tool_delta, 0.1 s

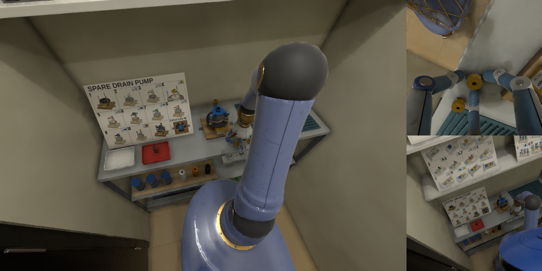R 169 651 420, 0 100 0, -22 0 98, 35, tips 0 -26 146, 22 13 146, -23 13 147. Base. Head -11 55. Camera 674, 0 82 58, 100 0 0

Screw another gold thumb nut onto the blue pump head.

R500500500500500500499t500500500i499500500m501500500 B500500500
